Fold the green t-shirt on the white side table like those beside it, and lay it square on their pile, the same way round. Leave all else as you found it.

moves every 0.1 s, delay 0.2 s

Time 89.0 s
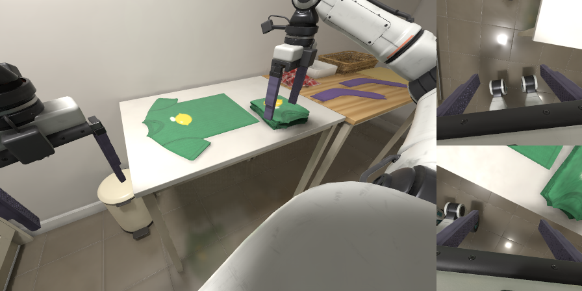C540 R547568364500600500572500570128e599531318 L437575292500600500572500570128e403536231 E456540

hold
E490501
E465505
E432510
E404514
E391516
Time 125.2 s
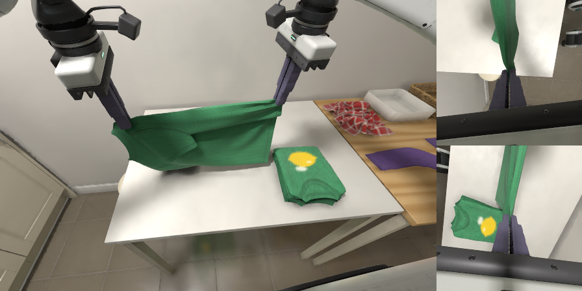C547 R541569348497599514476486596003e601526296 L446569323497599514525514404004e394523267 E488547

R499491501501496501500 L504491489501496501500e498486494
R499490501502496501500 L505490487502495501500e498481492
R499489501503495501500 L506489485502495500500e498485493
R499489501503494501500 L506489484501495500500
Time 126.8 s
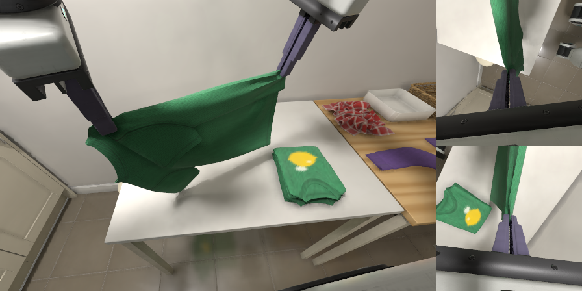C548 R539550349487597521450475583003e600520295 L455550299487597522550525417004e395500256 E488547

R500499500 L500499498500499500500
hold
hold
R500500500500499500500
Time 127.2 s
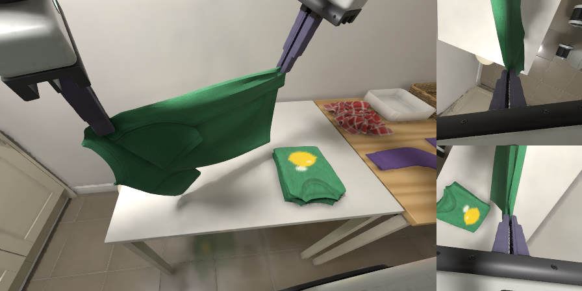C548 R538549349487597522449474582003e600520295 L455549297487597522551526418004e395499255 E488547

hold
hold
hold
hold
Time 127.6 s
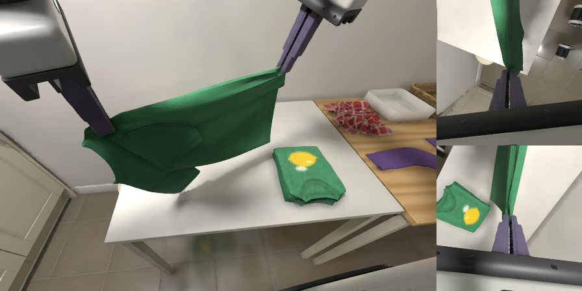C547 R538549349486597522449474582003e600520295 L455549297487597522551526418004e395499255 E488547

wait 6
R500500501
R498502504501500500500 L498502504
R496504507501500501500 L495504507501500501500
R494506509501500501500e498499501 L493506509502500501500
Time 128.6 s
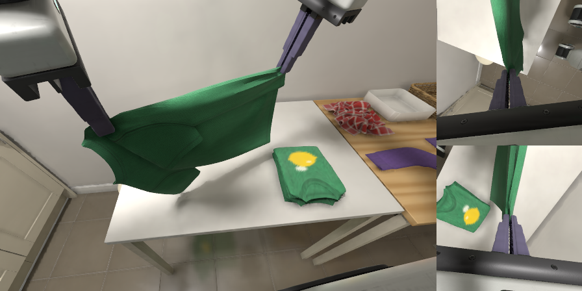C547 R538549350486597522449474582003e600520295 L455549297487597522551526418004e395499256 E488547

R493507510502500501500 L493506510502500501500
R493507511 L493507511502499501500
R493508512502500501500 L493508512502499501500
R492509513502500501500 L492509513502500501500
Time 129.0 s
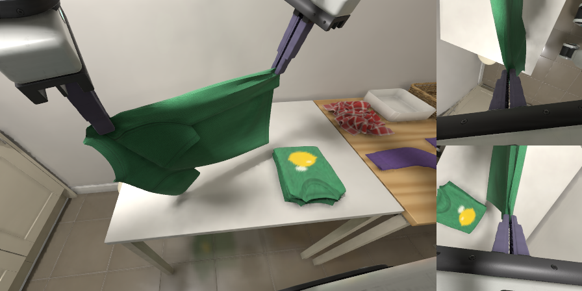C547 R536552354485596524449472581003e599521297 L452552301485596524550528418004e394501256 E488547

R492509514503500501500 L491509514502500501500
R492510514503500501500 L491510514502500501500
R491510515503500502500 L491510514503500502500
R491511514 L491511514503500502500
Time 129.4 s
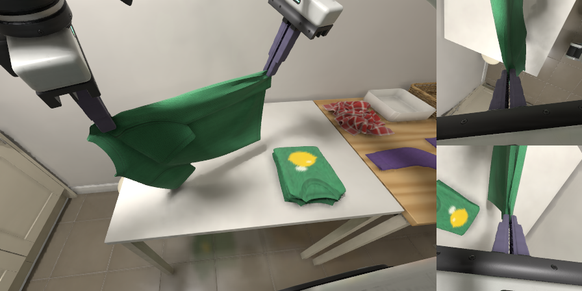C547 R532556359484595527450469581003e596523298 L449556307484595526550531419004e393504257 E488547

R491512514503500502500 L491512514502500502500
R491513515503500502500 L491513515503500501500
R491514515503499502500 L491514515503500501500
R490515515503499501500 L490515515503500502500e497505501
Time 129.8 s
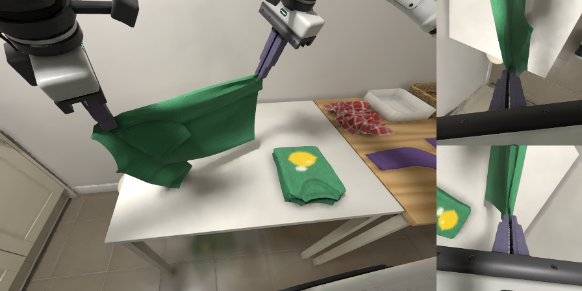C547 R528561366481594530451465580003e594525300 L445561314481594530549535420004e392508258 E488547

R490515515504500502500 L490515515503499502500
R491515515504501502500 L491516514503500502500
R491516515503500502500 L491516514503500502500
R491517515503500502500 L491516514503500502500
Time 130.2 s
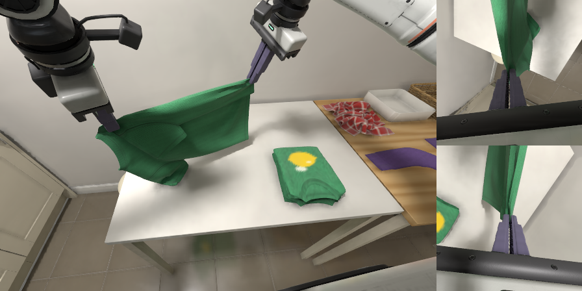C547 R524568372479592534451460578003e592529302 L441568320479592533549539422004e391511259 E488547

R491517514503500502500 L491516515504500501500
R492516514503500502500 L491517514503500501500
R492516514503500501500 L491517514503500502500
R491516514503500501500 L491516514503500502500
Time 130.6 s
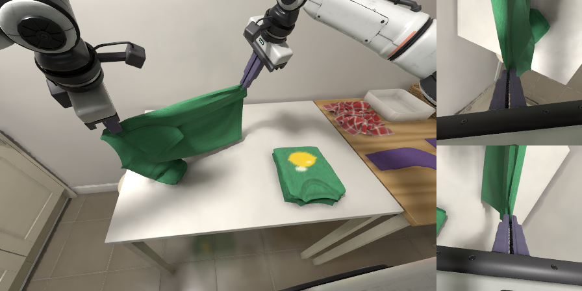C548 R520575378477590537452456576003e589533304 L437575327477590537548544424004e389515260 E488547

R491516514503500502500 L491515514503500502500
R491515514503500502500e494505502 L491515513
R492515514503500501500 L492515513502500501500e500505502
R493514513503500501500 L492515513503500501500
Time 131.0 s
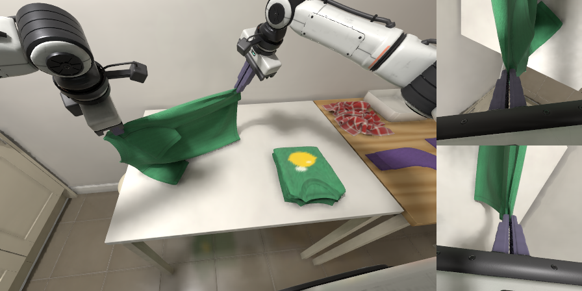C547 R516583385475588540453453575003e585536305 L433583333475588540546547425004e389519262 E488547

R493514511502500502500 L493514512503500501500
R493514511502500501500 L493514511502500501500
R493513511502500501500 L493513511502500501500
R493513511502500501500 L494513510502500501500
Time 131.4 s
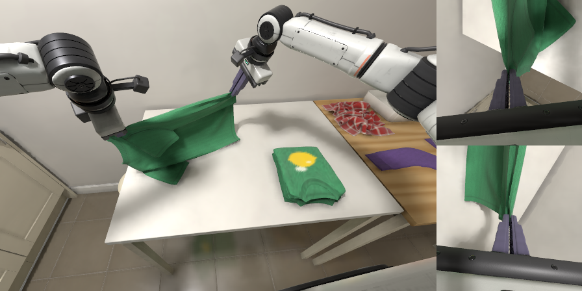C547 R513589390473586543454450573003e581539307 L430589338474586543546550427004e389522263 E488547

R494512510502500501500 L494511509502500501500
R495511509502500501500 L494510509502500501500
R496509509502500501500 L494510508
R495508508 L495509507501500501500
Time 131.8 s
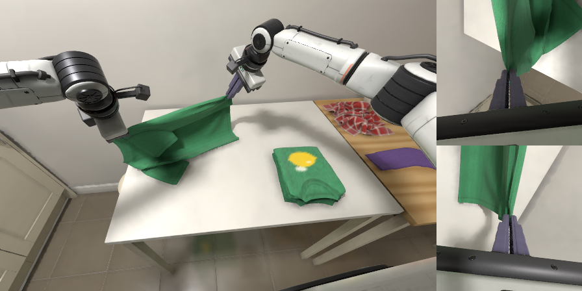C548 R510595394472585544455448572003e577542308 L427595343472585545545553428004e390525264 E488547

R496508506502500501500 L496508506501500501500
R498505503 L498505504
R500501501
R500499500500501500500
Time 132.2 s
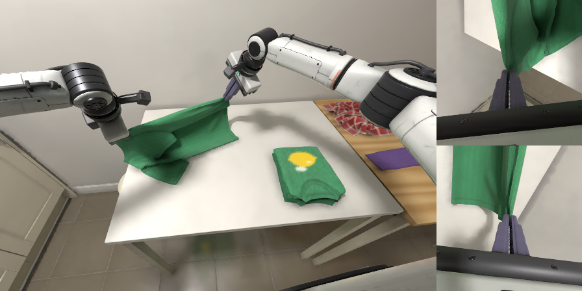C548 R508598397471584546455445571003e576544308 L425598345471584546544554429004e390527265 E488547

hold
hold
hold
hold
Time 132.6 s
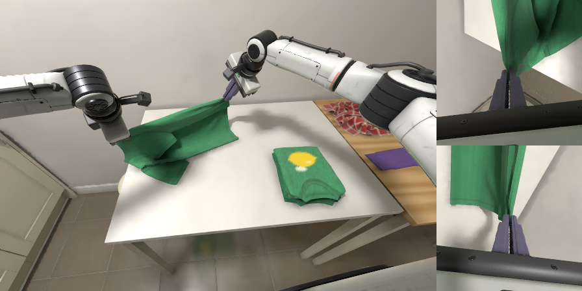C547 R508598397471584546456445571003e575544308 L425598346471584546544554429004e390527265 E488547

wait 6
R500500501
R499498502 L499497501
R498495503 L498495502
R498492503 L497493503
R498492503 L498492504
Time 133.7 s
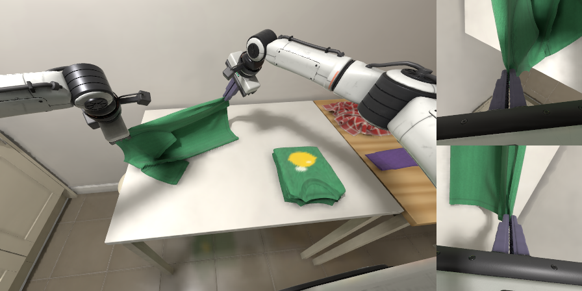C548 R508597398471584546456445571003e574544308 L425597346472584546544554429004e390527264 E488547

R498491504 L498491504
R498491503 L498490503
R498490503 L498490502
R499489503 L498490502
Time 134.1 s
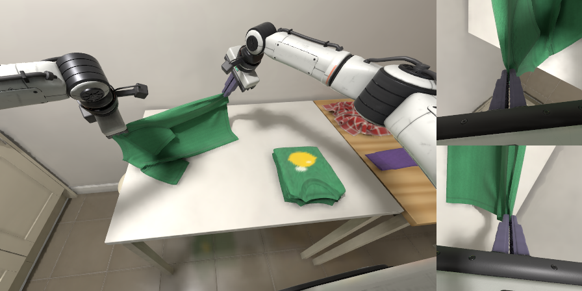C548 R507594400471584546456445571003e572542309 L424594348471584546544554429004e390525264 E488547

R500490502 L499490502e501493499
R500491501 L499490502e502491499
R499492501 L500492501e501495499
R499493501 L500494500
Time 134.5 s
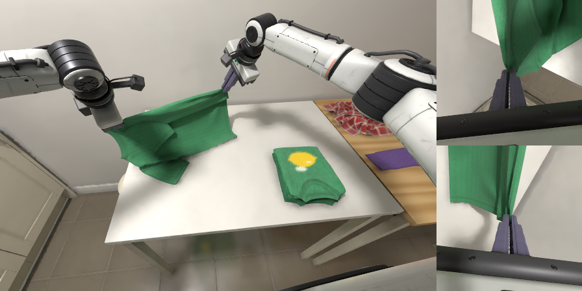C547 R507589400471584546456445571003e571540309 L423589349472584546544554429004e391522264 E488547

hold
hold
hold
hold
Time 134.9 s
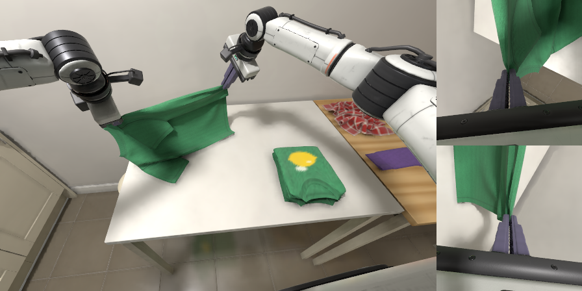C547 R506587401471584546456445571003e570539309 L423587349471584546544554429004e391522264 E488547

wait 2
R499503502 L498502502501500501500
R498506504501500501500 L497506504502500501500
R497508506502500501500 L497509506502500501500
R497509506502500501500 L496510506
R497511505502500501500 L496510505501500501500
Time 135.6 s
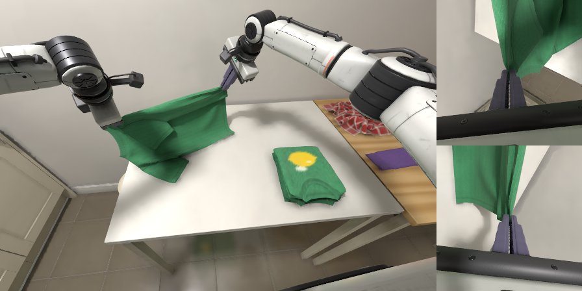C548 R506589402470583547456444571003e569540309 L422590350471583548544556430004e391523264 E488547

R497512505 L497512504502500501500
R498514504 L499514503
R498515502 L499515502
R499515501 L499515501
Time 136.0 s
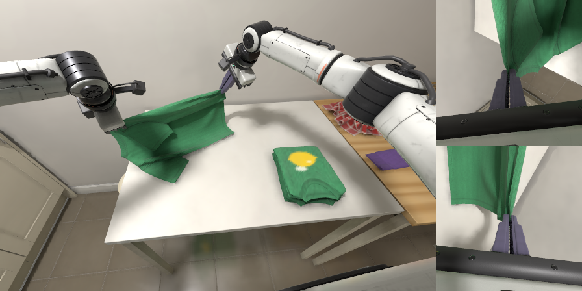C547 R504595404470582548457443570003e567543309 L421595352470582549543558431004e391526265 E488547

R501514501 L500514500
R503513497 L502513497
R505511492e515501498 L504510493
R508508488e521500497 L508508487
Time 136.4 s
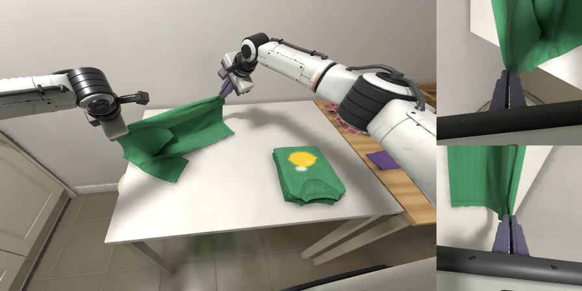C548 R504601404470582549457443570003e568547309 L421601352470582549543558431004e391529266 E488547

R510507485 L510508484
R511508483 L510508483e500499500
R511509483 L510508484
R509509485 L509508485
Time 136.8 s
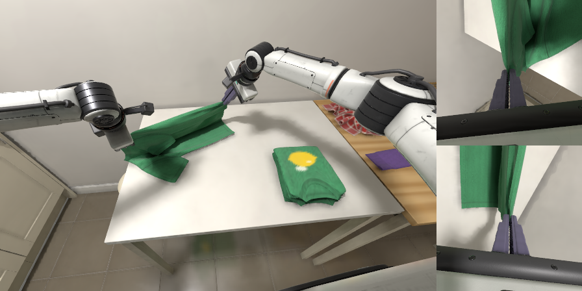C548 R508605398470582549457442570003e577547307 L425605345470582549543558431004e390530265 E488547

R508509487 L508510486
R508509488 L508510488
R508509488 L508509488
R507509488 L507508488
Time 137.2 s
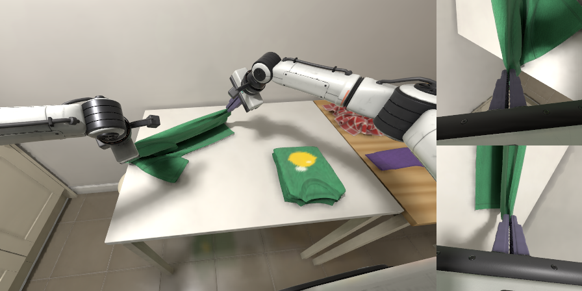C547 R512609391470582549457443570003e585549305 L429609340470582549543558431004e390531266 E488547

R507509489 L506508489
R506508490 L506509490
R506508491 L507508490
R506507491 L506507491
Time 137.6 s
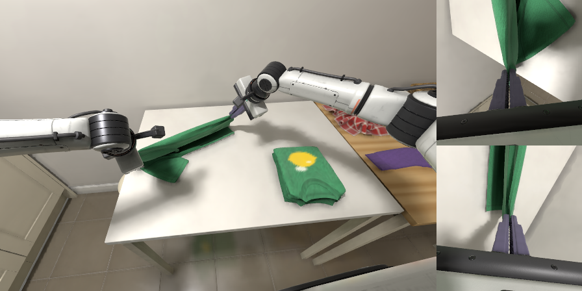C547 R515613387470582549457443570003e590551302 L432613335470582549543558431004e390533266 E488547

R505507492 L505507492
R505506493 L504506493
R504505494 L503505494
R502503496
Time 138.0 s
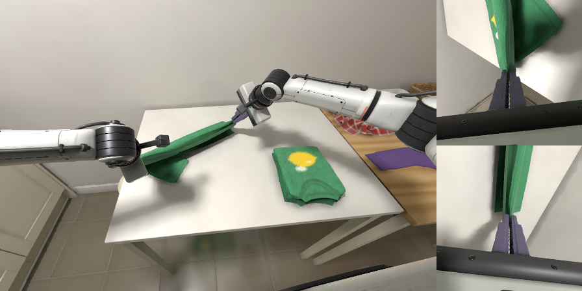C547 R517616383470582549457443570003e594552301 L434616331470582549543558431004e391535267 E488547

L501501499
hold
hold
hold
hold
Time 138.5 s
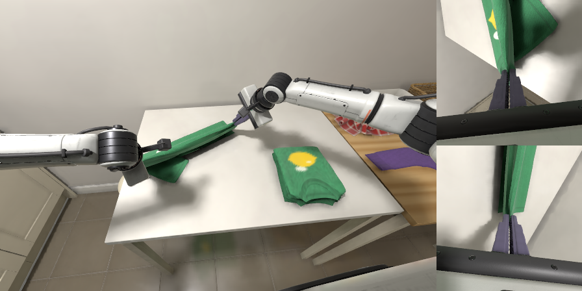C547 R518616382470582549457443570003e595552300 L435617330470582549543558431004e391536267 E488547

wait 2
R501503500 L500503499
R501507498501500501500 L501507498e502501502
R502510497 L502509497501500501500e503501503
R503510496502500501500 L503510496502500501500
R504511495502500501500 L503511494502500501500
R504511495502500501500 L504511494502500501500
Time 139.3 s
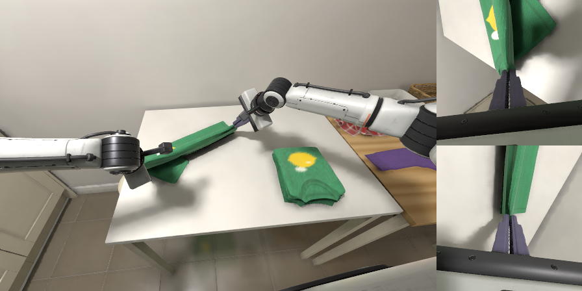C547 R518620381469581549457442569003e596554299 L435620329469581550543559431004e392538268 E488547

R504511494502500501500 L504511494502500501500
R505511492502500501500 L504512492502500502500
R505510491502500501500 L505511491502500502500
R506511491502500502500 L507510490502500501500
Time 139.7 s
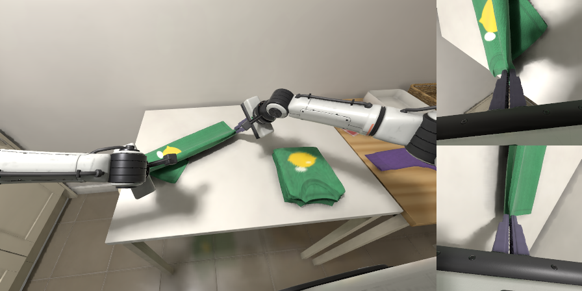C548 R520625378468579552458439567003e599557296 L437625327468579552542561433004e394541269 E488547

R506510490503500502500 L506509490502500501500
R507509490 L506510490502500501500
R507508491502500501500 L506508490502500501500
R506508491 L507507490502500501500
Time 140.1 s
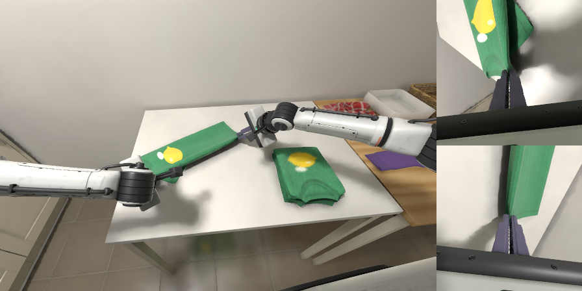C548 R523630374466577555460436565003e604559293 L439630322467577554541564435004e396545271 E488547

R506507491501500501500 L506507491
R506505491501500501500 L505506492501500501500
R504504492502499501500 L504505492501500501500
R504504494 L504504493501500501500e506503504
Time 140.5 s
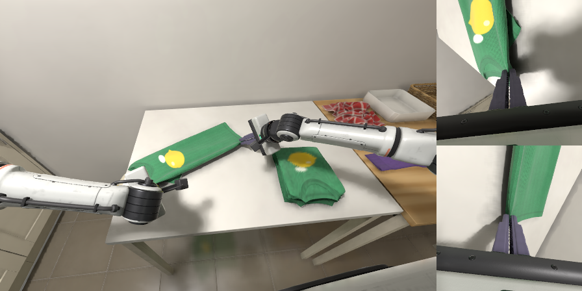C547 R526633370465575556460434564003e607561289 L442633318466575556540566436004e399549272 E488547

hold
hold
R500500500
hold
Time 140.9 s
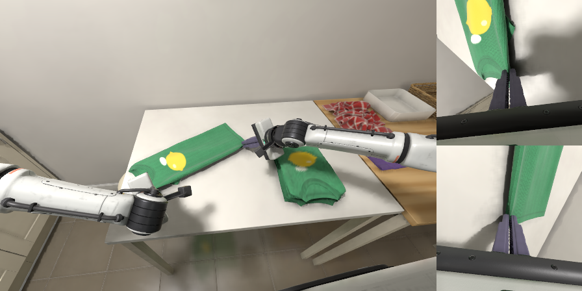C548 R527633368464574557460433563003e609561288 L443633316465574557539567437004e400549273 E488547

L500500500
R500500500500500500519 L500500500500500500518
R500498500 L500499500
R500496500 L500497500
